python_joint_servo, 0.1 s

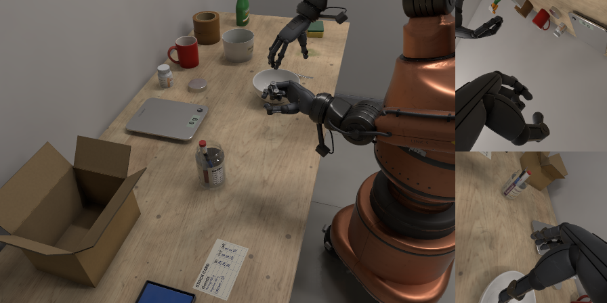R joints -22 10 -37 136 22 -5 -42, 413 -252 193, 0 0 -100, 100 0 0, 81, tips 13 -10 103, 18 89 104, 3 90 105, -11 90 102. L joints 34 76 59 97 -90 -16 -87, 611 -73 239, 91 -41 1, 41 91 -4, 13, tips 14 -21 91, 14 -58 92, 5 -37 62, -8 -34 55. Torso joints 226. Camera 958 511 722, -30 -67 -68, -89 45 -5
right.servo_j([-0.377, 0.173, -0.643, 2.372, 0.387, -0.085, -0.738])
right.gripper.move(0.081)
right.move_thumb(0.013, -0.010, 0.103)
right.move_index(0.018, 0.089, 0.104)
right.move_middle(0.003, 0.090, 0.105)
right.move_ring(-0.011, 0.090, 0.102)
left.servo_j([0.585, 1.324, 1.032, 1.697, -1.574, -0.282, -1.525])
left.gripper.move(0.013)
left.move_thumb(0.014, -0.021, 0.091)
left.move_index(0.014, -0.058, 0.092)
left.move_middle(0.005, -0.037, 0.062)
left.move_ring(-0.008, -0.034, 0.055)
torso.move(0.226)

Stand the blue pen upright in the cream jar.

finish()
